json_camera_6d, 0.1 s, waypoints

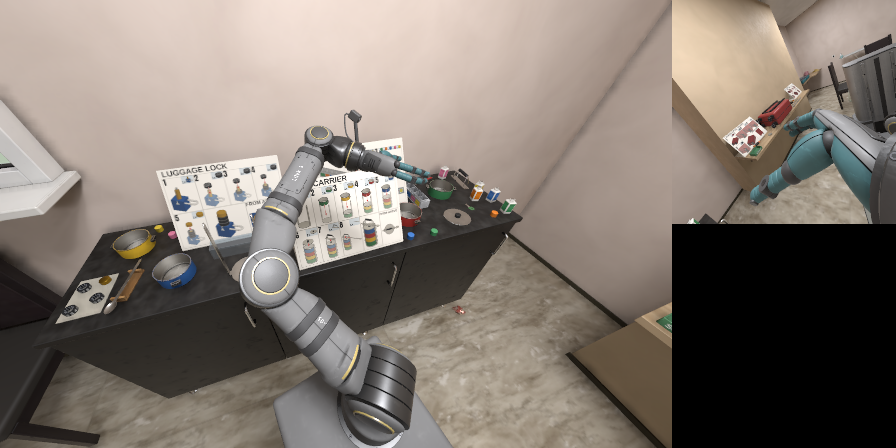R 171 -130 514, 88 -2 47, 38 59 -71, 81, tips 13 -10 103, 18 89 104, 3 90 105. Base. Head -30 42. Camera 654, 0 -74 -67
{"arm": {"position": [0.171, -0.130, 0.514], "rotation": [0.266, -0.805, -0.530, 0.385, 0.593, -0.707], "gripper": 0.081, "thumb": [0.013, -0.010, 0.103], "index": [0.018, 0.089, 0.104], "middle": [0.003, 0.090, 0.105]}, "base": [0.000, 0.000, 0.000], "head": [-0.523, 0.734]}

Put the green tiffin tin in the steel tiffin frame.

{"arm": {"position": [0.170, -0.130, 0.513], "rotation": [0.265, -0.805, -0.531, 0.384, 0.593, -0.708], "gripper": 0.081, "thumb": [0.013, -0.010, 0.103], "index": [0.018, 0.089, 0.104], "middle": [0.003, 0.090, 0.105]}, "base": [0.026, -0.087, -0.067], "head": [-0.518, 0.732]}
